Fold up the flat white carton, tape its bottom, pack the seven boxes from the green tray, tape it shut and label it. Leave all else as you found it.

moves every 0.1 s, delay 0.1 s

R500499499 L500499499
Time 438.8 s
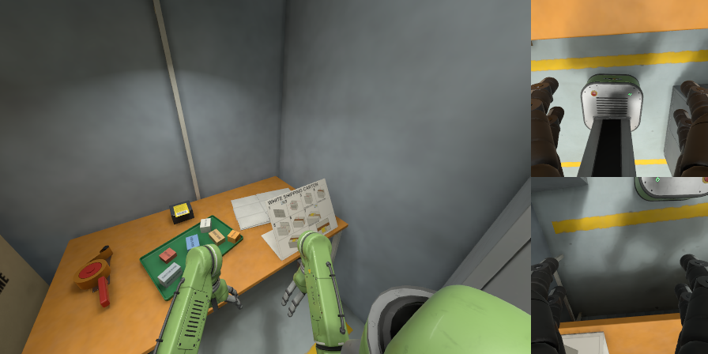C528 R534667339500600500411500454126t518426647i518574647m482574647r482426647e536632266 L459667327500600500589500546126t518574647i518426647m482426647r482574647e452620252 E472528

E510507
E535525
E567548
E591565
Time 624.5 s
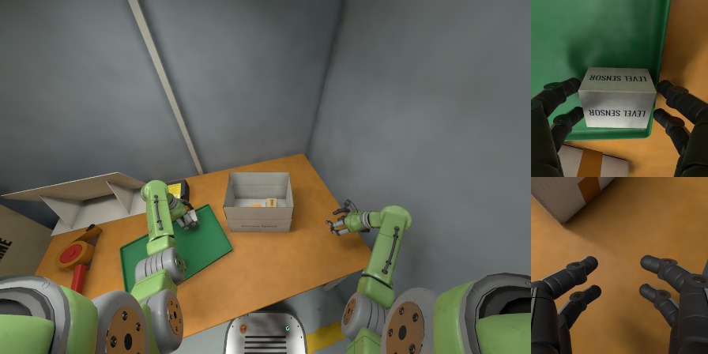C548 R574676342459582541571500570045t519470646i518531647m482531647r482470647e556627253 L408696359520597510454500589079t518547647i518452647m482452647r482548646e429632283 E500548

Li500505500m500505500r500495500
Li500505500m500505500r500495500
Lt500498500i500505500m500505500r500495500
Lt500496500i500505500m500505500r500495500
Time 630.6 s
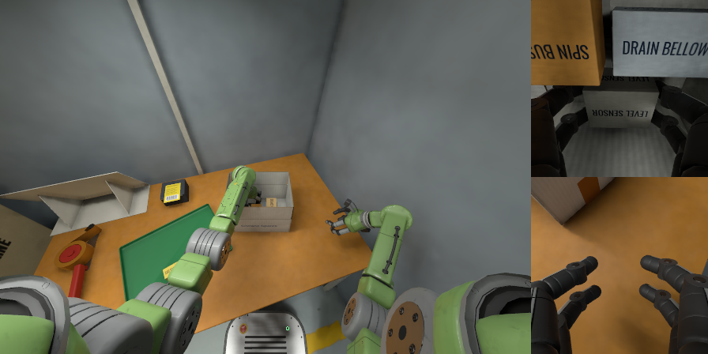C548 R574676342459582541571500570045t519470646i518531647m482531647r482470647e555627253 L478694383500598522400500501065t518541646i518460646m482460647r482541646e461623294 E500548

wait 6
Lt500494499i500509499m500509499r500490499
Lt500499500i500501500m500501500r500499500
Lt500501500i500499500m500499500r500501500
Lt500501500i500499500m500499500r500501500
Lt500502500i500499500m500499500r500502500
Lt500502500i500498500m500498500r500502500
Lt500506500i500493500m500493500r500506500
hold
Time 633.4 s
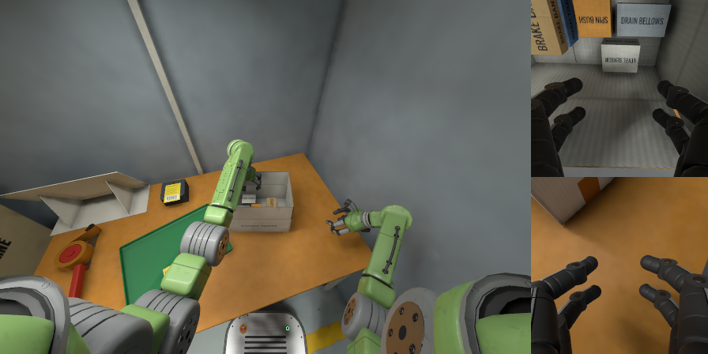C548 R574676342459582541571500570045t519470646i518531647m482531647r482470647e555627253 L478662383500597523400500501080t518548646i518452646m482452647r482548646e461614295 E500548

L497448496499493499500
L492456489498479498500
L485467479496466497500
L478477469496458496500
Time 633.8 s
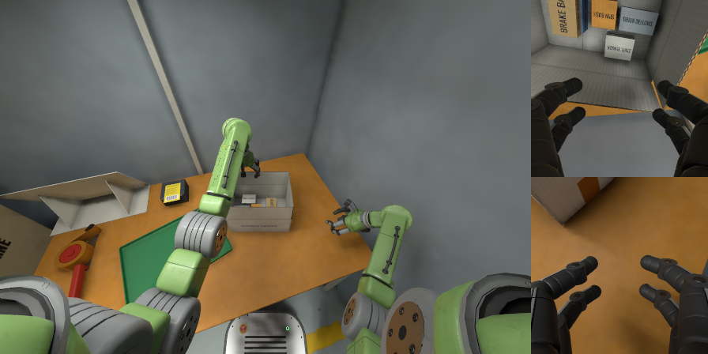C548 R574676342459582541571500570045t519470646i518531647m482531647r482470647e555627253 L476639380498598521402502482080t518548646i518452646m482452647r482548646e461604296 E500548

L472487462497455496500
L468495459497454496500e487497474
L465502459495454496500e486504477
L463508461494454495500e485506481
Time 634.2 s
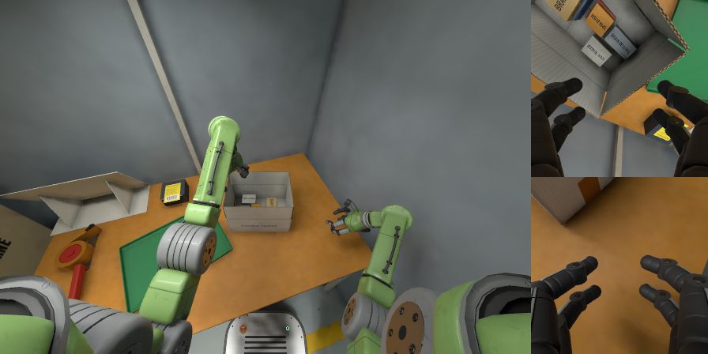C548 R574676342459582541571500570045t519470646i518531647m482531647r482470647e555627253 L464635365493599514432506427080t518548646i518452646m482452647r482548646e457599286 E500548

L461514463492454495500e484507482
L459519463491454495500e483508483
L457524462491457496500e483512481
L456529459492463497500
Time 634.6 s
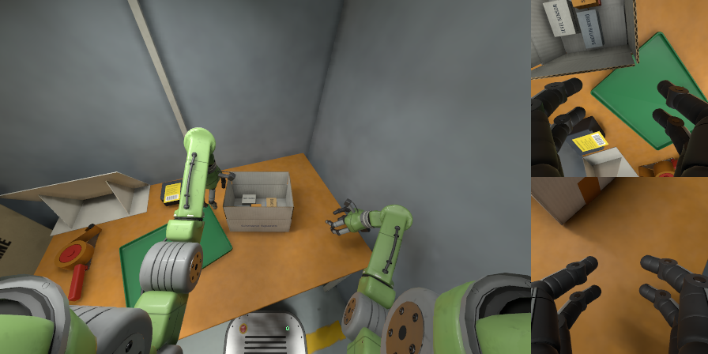C548 R574675343459582541571500570045t519470646i518531647m482531647r482470647e555627253 L448640350496600500491500400080t518548646i518452646m482452647r482548646e450602278 E500548

L457532457493472499500
L461532458495482501500
L466531461496491502500
L470530464498497503500
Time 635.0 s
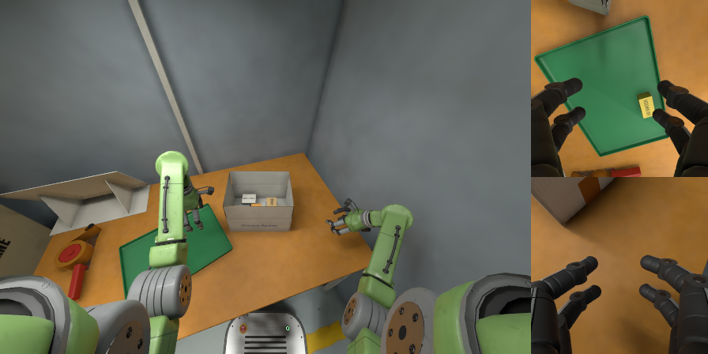C548 R574675343459582541571500570045t519470646i518531647m482531647r482470647e556627254 L432653333498600491526492404080t518548646i518452646m482452647r482548646e445610267 E500548

L475527468499500503500
L481521475499502503500
L486515481
L488513484500502502500e502508487
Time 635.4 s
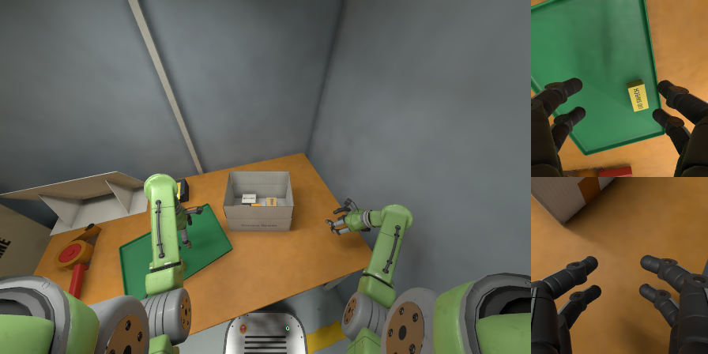C548 R574675343459582541571500570045t519470646i518531647m482531647r482470647e556627254 L422663322495599490526492404080t518548646i518452646m482452647r482548646e445619257 E500548

Re500499500 L486516482500503502500e504508484
L482520476501504503500
L480524472501503504500
L480525473501500505500
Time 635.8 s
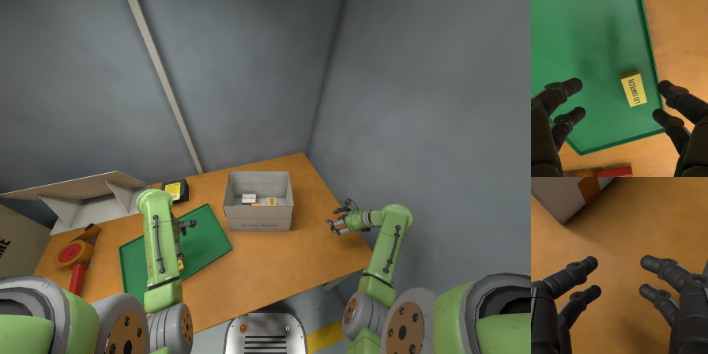C548 R574675343459582541571500570045t519470646i518531647m482531647r482470647e555626254 L415670313491599491522493403080t518548646i518452646m482452647r482548646e446624250 E500548

Re500499500 L482525476501497505500e508513481
L500500499500500500500e499501501
L507489509e496497508
Le497497506
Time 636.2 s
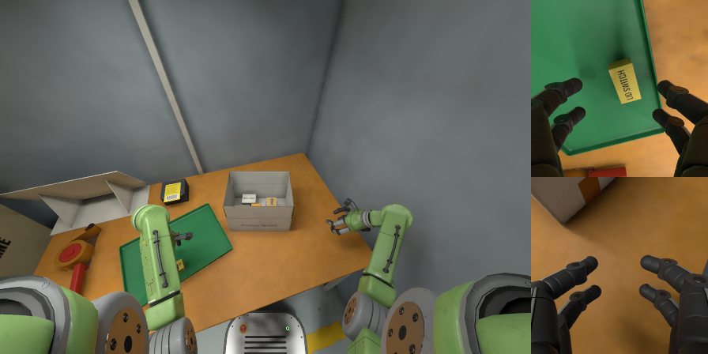C548 R574675343459582541571500570045t519470646i518531647m482531647r482470647e556626254 L411675310489599492522495403080t518548646i518452646m482452647r482548646e448630244 E500548

hold
hold
hold
hold
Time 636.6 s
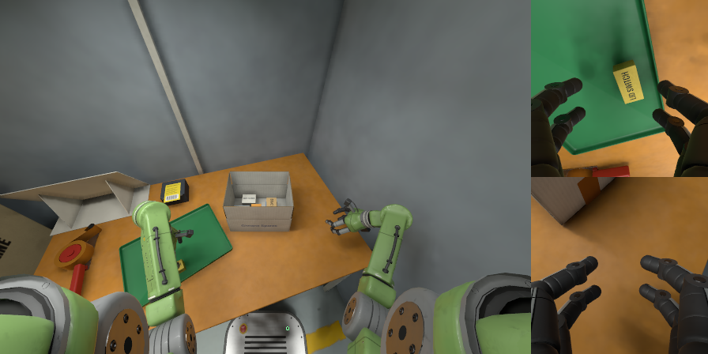C548 R574675343459582541571500570045t519470646i518531647m482531647r482470647e556626254 L412675309489599492522494403080t518548646i518452646m482452647r482548646e448629245 E500548

Re500499500 Le499510502
hold
hold
hold
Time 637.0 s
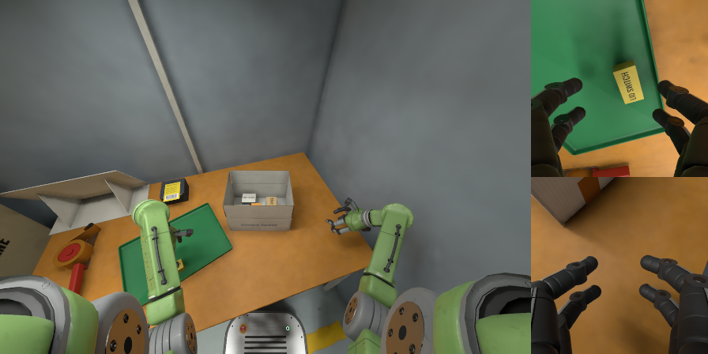C548 R574674343459582541571500570045t519470646i518531647m482531647r482470647e556625254 L412673310489599492522495403080t518548646i518452646m482452647r482548646e448630246 E500548

hold
hold
hold
Re500494500 L499509499500496501500t500497500i500503500m500503500r500497500
L499519498500492503500t500491500i500509500m500508500r500491500
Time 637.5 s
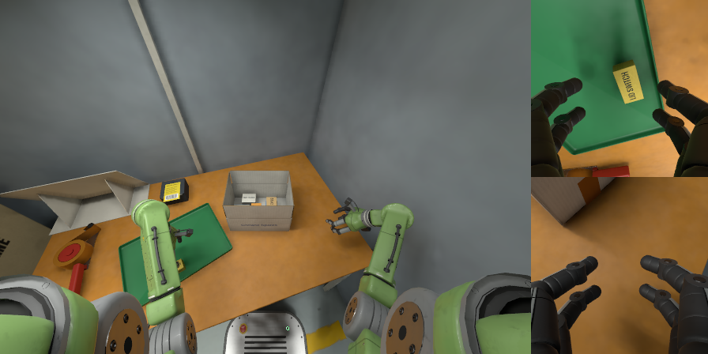C548 R574674343459582541571500570045t519470646i518531647m482531647r482470647e555625254 L412674310489599492523494403080t518548646i518452646m482452647r482548646e447630246 E500548

L499523498501491503500t500488500i500512500m500512500r500488500
L498523497501491503500t500499500i500503500m500503500r500497500
L497520496501491503500t500495499i500508499m500509499r500491499
L496518493500491504500t500497500i500504500m500503500r500496500
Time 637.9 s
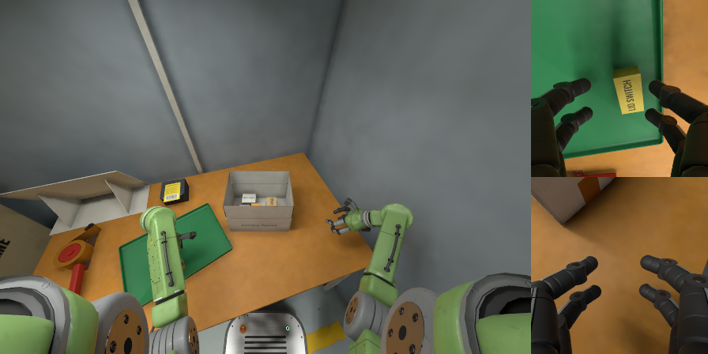C548 R574674343459582541571500570045t519470646i518531647m482531647r482470647e556624254 L411684309486599490535496407064t518540646i518461647m482460647r482539646e448634245 E500548

L495515491501491503500t500497500m500504500
L494512490501491503500t500492500i500511499m500511499r500490499
L494511489501492503500t500499500i500502500m500502500r500498500
L494511489500494502500t500494499i500508499m500508499r500492499
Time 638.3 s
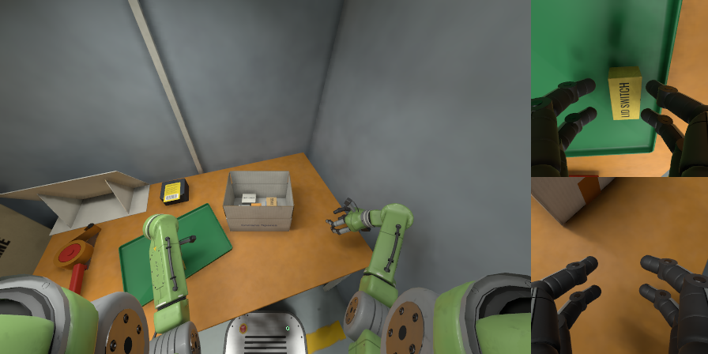C548 R574674343459582541571500570045t519470646i518531647m482531647r482470647e556624254 L408690306483598489548499412049t518534646i518469646m482468646r482531646e449636242 E500548

L494511491500496502500t500502501i500495501m500496501r500505501
L495512493500497501500
L496512495500498501500t500503501
L498511496
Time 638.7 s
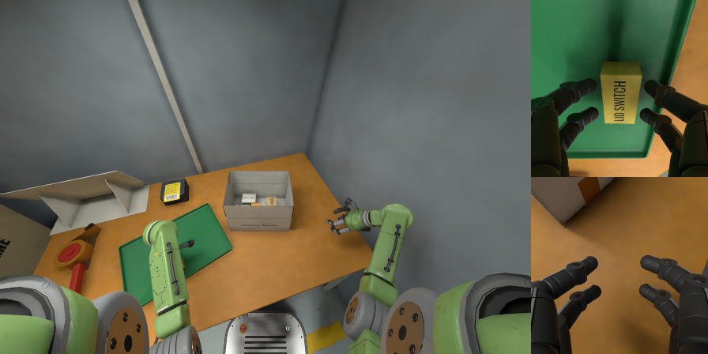C548 R574674343459582541571500570045t519470646i518531647m482531647r482470647e556624254 L406695303481598488553499415052t518534647i518467647m482467647r482534647e450637240 E500548

L499507498
hold
hold
hold
Lt500494500i500505500m500506500r500495500
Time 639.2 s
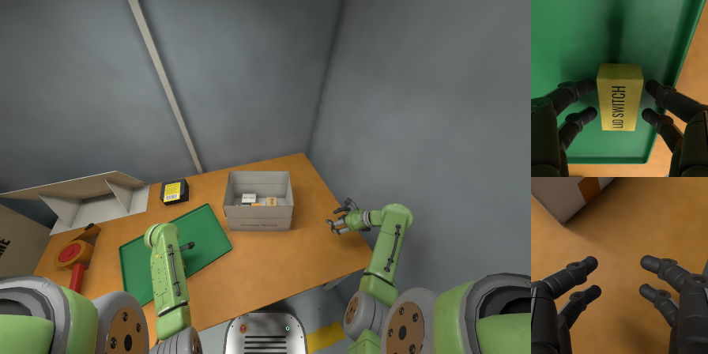C548 R574674343459582541571500570045t519470646i518531647m482531647r482470647e555624254 L406697302481597488553500415054t518535647i518465647m482466647r482535647e450638240 E500548

hold
Lt500494500i500505500r500495500
Lt500494500i500505500m500506500r500495500
Lt500494500i500505500m500506500r500495500
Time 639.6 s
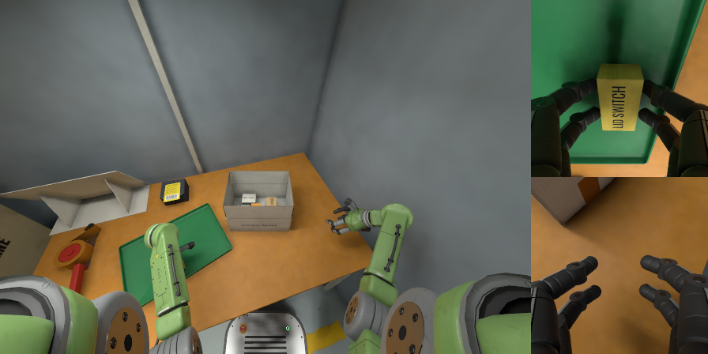C548 R574674343459582541571500570045t519470646i518531647m482531647r482470647e556624254 L406697302481597488553500415043t518529647i518470647m482471647r482530647e450638240 E500548

Lt500494500i500505500m500506500r500495500
Lt500499500i500505500m500501500r500495500
Lt500496499i500504499m500505498r500496499
Lt500492497i500511497m500512496r500490497
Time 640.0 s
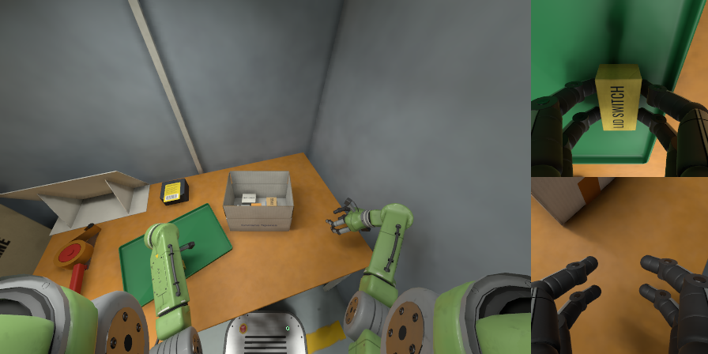C548 R574674343459582541571500570045t519470646i518531647m482531647r482470647e555624254 L406697302481597488553500415037t518525647i518472647m482474648r482527647e450638240 E500548

Lt500487496i500517495m500519494r500484495
Lt500487496i500518495m500519494r500483495
Li500517495
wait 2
L499497500
L498493502
L494488512
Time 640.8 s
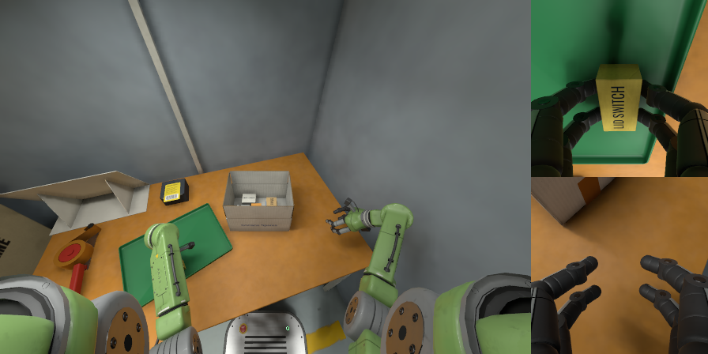C548 R574674343459582541571500570045t519470646i518531647m482531647r482470647e556624254 L406697302481597488553500415034t518524647i518474646m482475646r482526646e450638240 E500548

L488482527
L489474539501503501500
L496467544502508502500
L510461541504513504500
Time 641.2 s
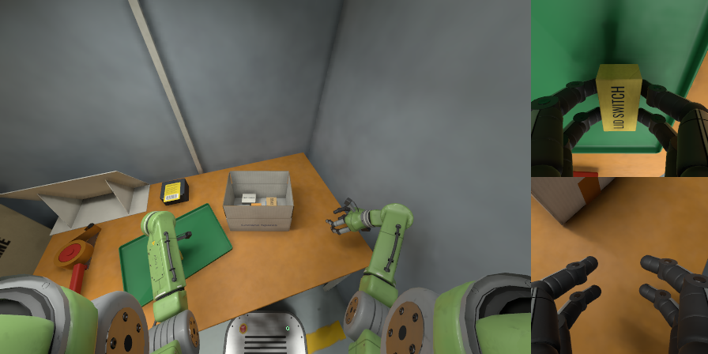C548 R574674343459582541571500570045t519470646i518531647m482531647r482470647e556624254 L402690312480597488552500414034t518524647i518474646m482475646r482526646e446636250 E500548

L527456533506516506500
L538454526507516506500
L541455525508515505500
L539456528508513502500
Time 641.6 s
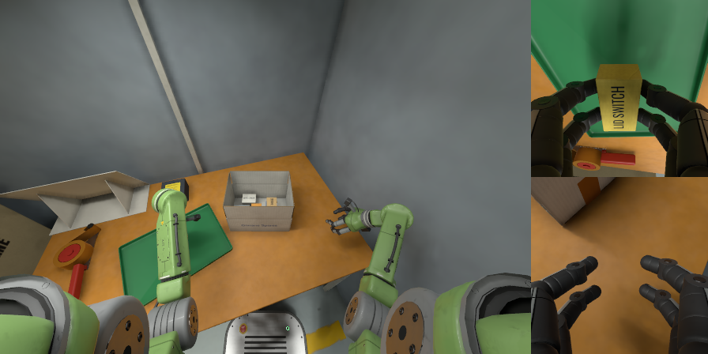C548 R574674342460582541571500570045t519470646i518531647m482531647r482470647e556624253 L411673327472596500533510406034t518524647i518474646m482475646r482526646e446632254 E500548

L537457531508512498500
L535457534509510495500
L534459536508508493500e502485527
L537461535506506493500
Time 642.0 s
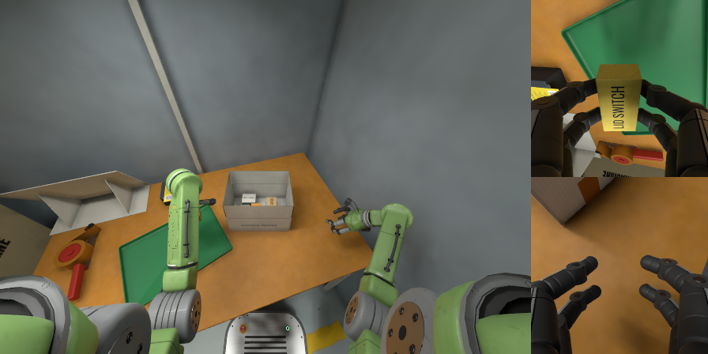C548 R574674343459582541571500570045t519470646i518531647m482531647r482470647e555624254 L425657339473595515517520404034t518524647i518474646m482475646r482526646e448627260 E500548

L541464534502506495500
L547468532497505498500
L552473531492505500500
L555480529487505502500
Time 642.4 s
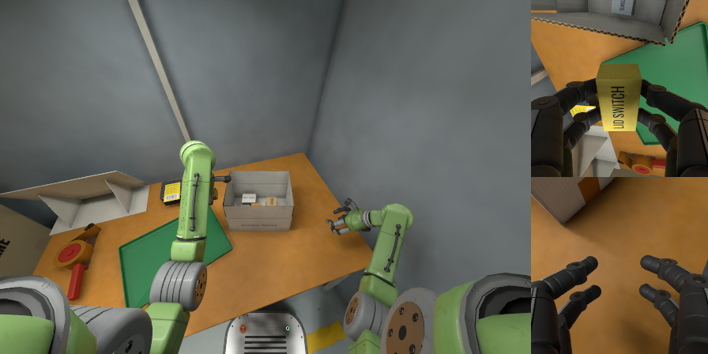C548 R574674343460582541571500570045t519470646i518531647m482531647r482470647e556624254 L445640355482596521510523403034t518524647i518474646m482475646r482526646e451616275 E500548

L556487527484505503500
L548503521486505503500
L529530511492505502500e516494520
Re501499501 L511552503497503501500e506522505
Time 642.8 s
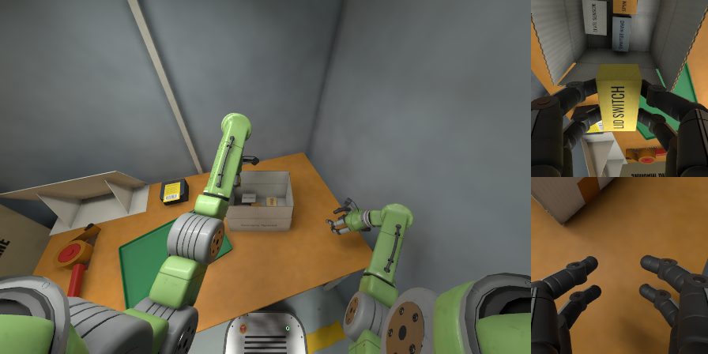C548 R574674342460582541571500570045t519470646i518531647m482531647r482470647e555623253 L467635366478598502502503400034t518524647i518474646m482475646r482526646e462597293 E500548

L501557499
L498555498
L497554498501501499500
L498555498
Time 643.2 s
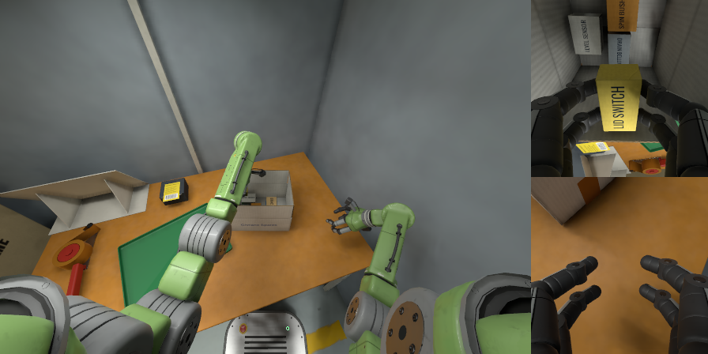C548 R574673342460582541571500570045t519470646i518531647m482531647r482470647e555622253 L471655367477597500500500400034t518524647i518474646m482475646r482526646e464606294 E500548

L498554499
L498549499
L498537498
L498524498
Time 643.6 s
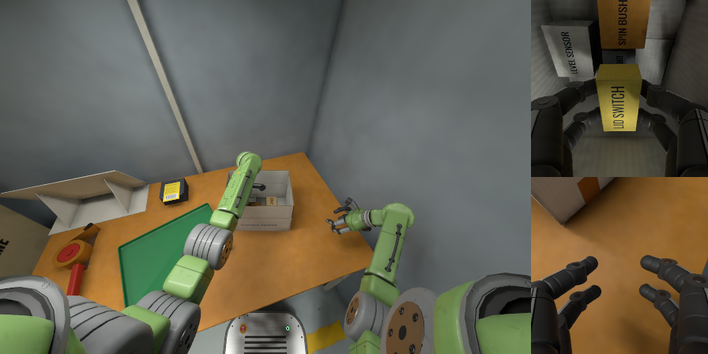C548 R574673342459582541571500570045t519470646i518531647m482531647r482470647e555622253 L470676367477597500499499400034t518524647i518474646m482475646r482526646e463615293 E500548

L498514498
L499507499
hold
L499500499
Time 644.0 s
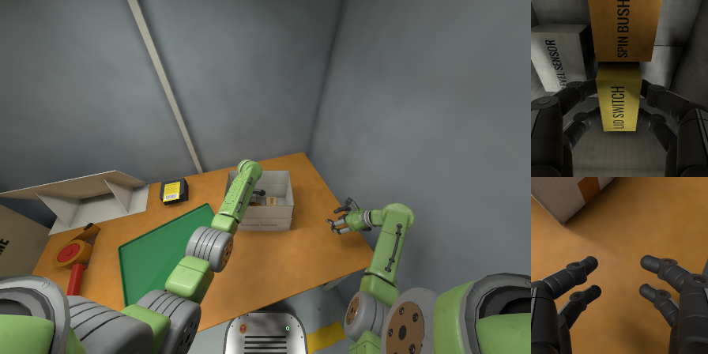C548 R574673342459582541571500570045t519470646i518531647m482531647r482470647e555622253 L470684367478597500499500400034t518524647i518474646m482475646r482526646e463618293 E500548

hold
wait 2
Rt500498500i500502500m500502500r500497500 Lt500490497i500513496m500514496r500487496
Rt500492500i500508500m500508500r500492500 Lt500496499i500505499m500505499r500495499
Rt500487500i500513500m500513500r500486500 Lt500501500i500499500m500499500r500501500
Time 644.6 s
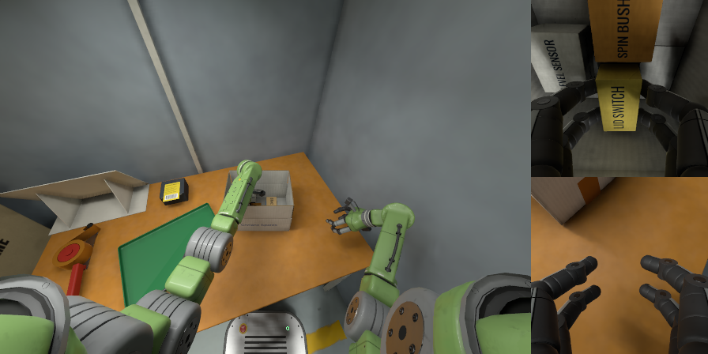C548 R574673342459582541571500570047t519469646i518531647m482532647r482469647e555622253 L470684367478597500499500400034t518524647i518474646m482475647r482526646e463618292 E500548

Rt500483500i500517500m500517500r500483500 Lt500501500i500499500m500499500r500501500
Rt500482500i500519500m500518500r500481500 Lt500502500i500499500m500499500r500502500
Rt500482500i500519500m500519499r500481500 Lt500502500i500498500m500498500r500502500
Rt500485500i500519500m500519499r500481500 Lt500506500i500495500m500495500r500505500
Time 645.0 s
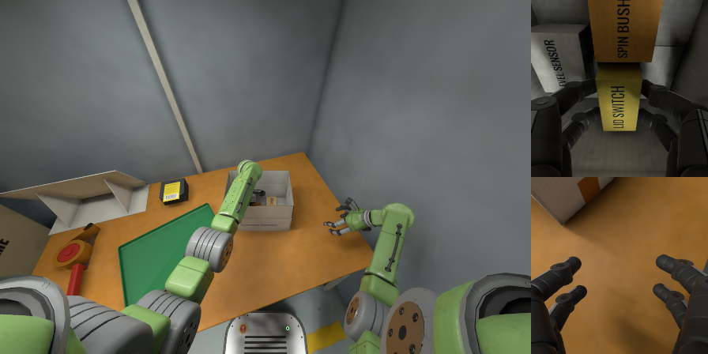C548 R574673342459582541571500570086t519448647i518551647m482551647r482449647e555622253 L470684367478597500499500400039t518527647i518472647m482473647r482528647e463618292 E500548

Rt500482500i500519500m500519500r500482500 Lt500506500i500494500m500494500r500506500
Ri500515500m500515500r500486500 Li500496500r500504500
Li500499500
Rt500496500r500497500
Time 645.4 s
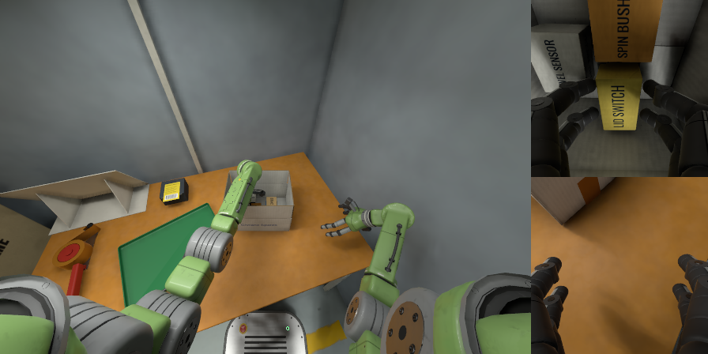C548 R574673342459582541571500570126t519429647i518573647m482573647r482428647e555622253 L470684367478597500499500400050t518533647i518467647m482468647r482533647e463618292 E500548

hold
hold
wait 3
L499498499
L499493499
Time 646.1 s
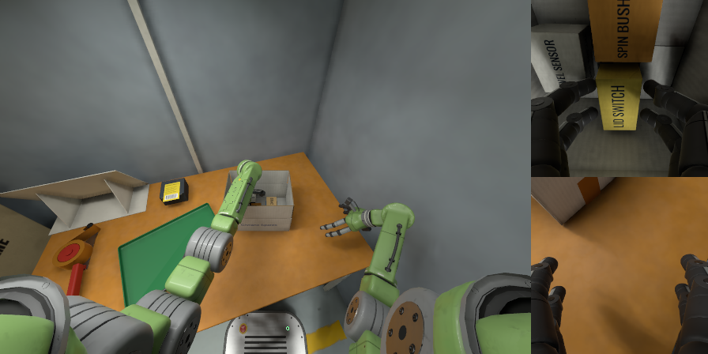C548 R574673342459582541571500570126t519426647i518574647m482574647r482426647e555622253 L470684367478597500499500400050t518533647i518467647m482467647r482533647e463618292 E500548

L499486499
L500474499
L500462499
L499456499
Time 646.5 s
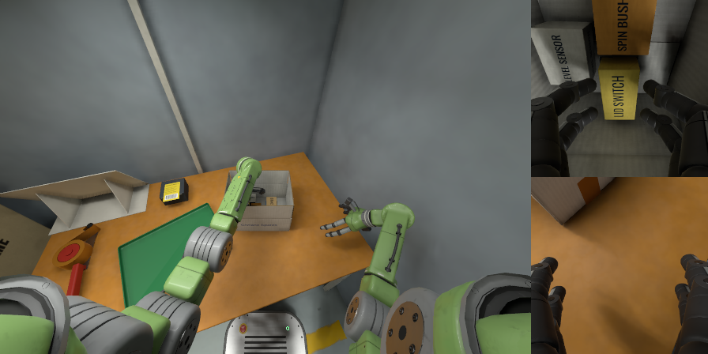C548 R574673342459582541571500570126t519426647i518574647m482574647r482426647e555622253 L470678367478597501499500400050t518533647i518467647m482467647r482533647e463616292 E500548

L499456499
L499457499e501481505
R499499499500499500500 L499456499e502481507
R500499499502491499500 L499452499
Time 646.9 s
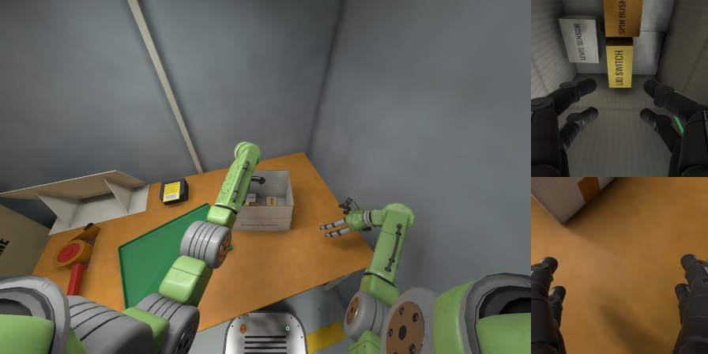C548 R574673342459582541571500570126t519426647i518574647m482574647r482426647e555622253 L470660367478597501499501400050t518533647i518467647m482467647r482533647e463609293 E500548

R499498500504481499500 L499450500500498500500
R491492505508470498500e508500511 L493456501503490495500e494467502
R481483510512463497500e512499524 L485467504508480490500e485478496
R469474515514462498500e508495525 L471485508512472484500e475497490
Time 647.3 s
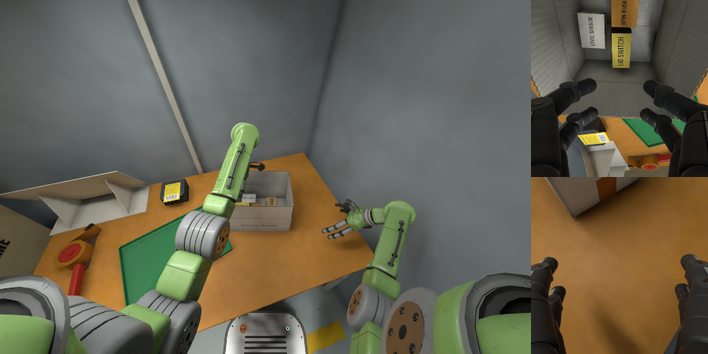C548 R572674343451580535552494585126t519426647i518574647m482574647r482426647e558623258 L469642367480598502504503400050t518533647i518467647m482467647r482533647e462599294 E500548

R459467518516465499500e504491523 L459500511514466480500
R456466517519467501500 L455507509511463478500
R458468514522467503500 L457509504505462477500
R462471512524467504500 L463511500498463476500e471503496
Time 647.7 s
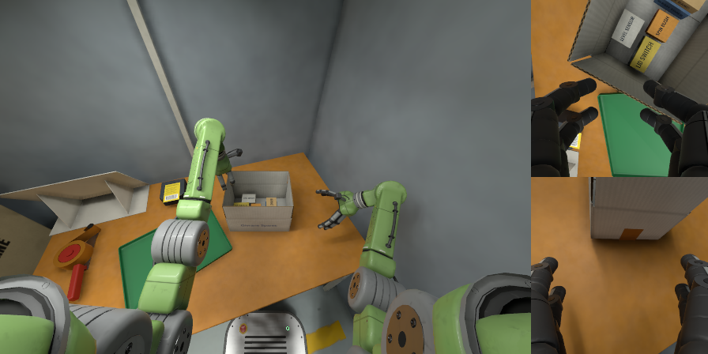C548 R557661350438575524503472596126t519426647i518574647m482574647r482426647e560620266 L456640372503599514550511414050t518533647i518467647m482467647r482533647e451600289 E500548

R464472511525467504500 L468515498493464474500e471501501
R464472511525466502500 L474523498487469471500e470499508
R463472511525465501500 L479530498484474468500e468502515
R465474510525465500500 L486537499481480467500
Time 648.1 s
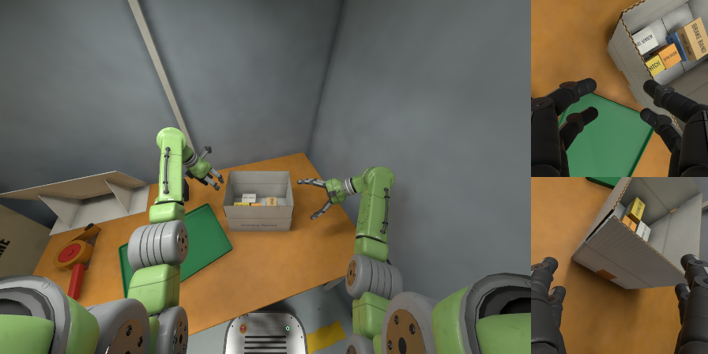C548 R541649355426565515462441571126t519426647i518574647m482574647r482426647e560618274 L443646372532594513584478451050t518533647i518467647m482467647r482533647e438600289 E500548

R469478508524467500500 L491539499479484468500
R472487505522471501500 L501534500480487471500
R474499502518477503500 L511530499482488475500
R482503500512486503500 L513519498488492484500
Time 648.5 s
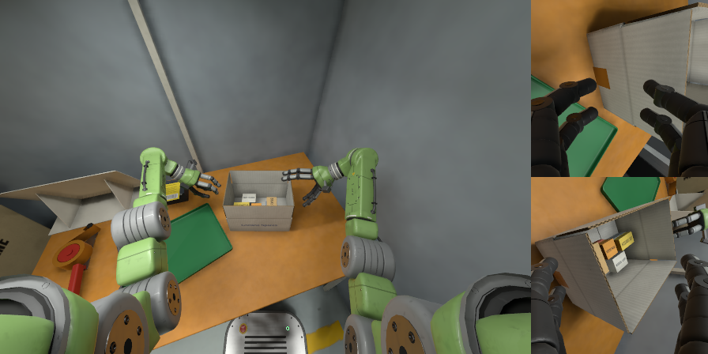C548 R528640358422563500439424522126t519426647i518574647m482574647r482426647e559613284 L441660372569572501571431486050t518533647i518467647m482467647r482533647e426599300 E500548

R493501499505494501500 L507507497495496494500
hold
hold
hold
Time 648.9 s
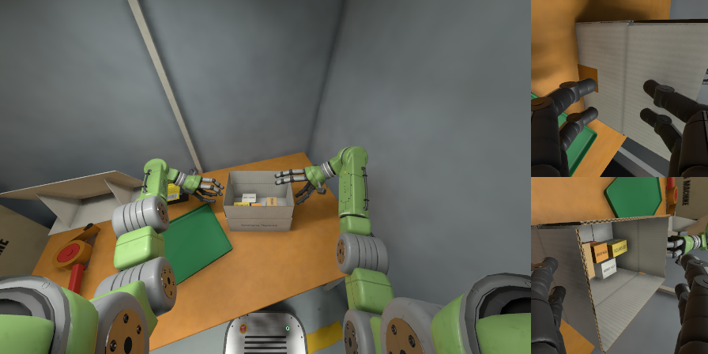C548 R523641358421562496438422506126t519426647i518574647m482574647r482426647e557614286 L444665371579561499561421500050t518533647i518467647m482467647r482533647e423601304 E500548

hold
L501500499
R501500500 L502500499
L502500499
